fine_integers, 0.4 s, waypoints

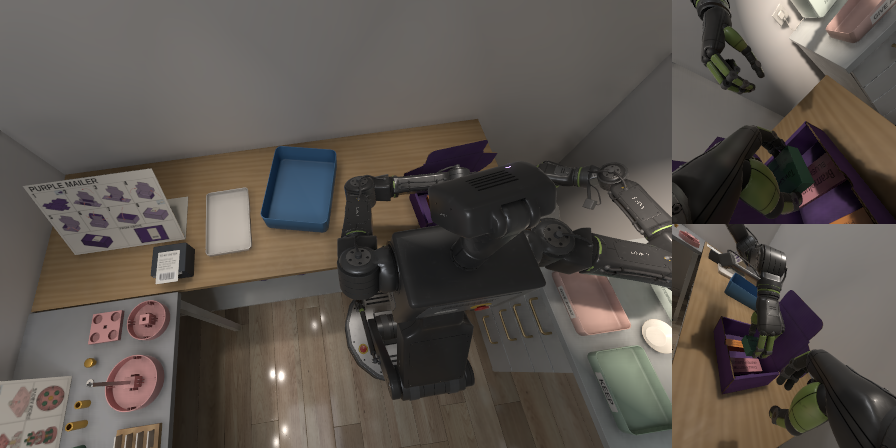R 300 -412 189, 18 21 -96, 61 75 27, 30, tips 15 25 125, 23 69 125, 6 69 125, -10 40 66, -21 39 59. L 340 -239 118, 24 1 -97, -7 100 0, 53, tips 15 -12 124, 23 -80 125, 6 -80 125, -10 -43 56, -22 -42 51. Base. Camera -154 277 1130, 41 -3 -91, -15 -99 -3
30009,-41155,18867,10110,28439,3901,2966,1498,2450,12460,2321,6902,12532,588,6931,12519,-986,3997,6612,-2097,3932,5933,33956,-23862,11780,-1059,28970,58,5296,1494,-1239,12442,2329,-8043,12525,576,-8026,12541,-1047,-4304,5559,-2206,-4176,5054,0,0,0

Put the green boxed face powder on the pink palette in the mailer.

30020,-41094,18893,10099,28428,3900,3025,1504,2459,12461,2320,6919,12535,683,6862,12537,-992,4002,6585,-2151,3924,5877,35765,-23941,5180,-1064,28975,71,3837,1631,-3077,12216,2264,-7161,12444,628,-7050,12295,-1071,-4333,5549,-2128,-4091,5099,-18,-28,-1
